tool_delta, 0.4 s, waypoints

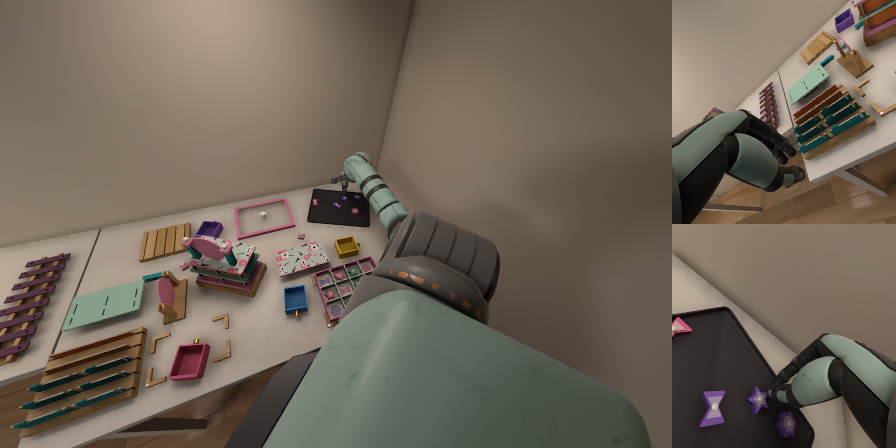R 64 581 703, 0 100 0, -16 0 99, 0, tips 13 34 105, 14 44 106, 5 37 62. L -466 442 -77, 0 100 0, 59 0 -80, 14, tips 13 -26 105, 17 -52 106, 3 -52 106. Base. Head -59 46. Camera 637, 4 75 66, 100 -5 0

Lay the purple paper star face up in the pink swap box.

R498499534500500498506t500492500i499508500m500500500 L500500500500500500501t500500500i500499500 B500500500 E500500
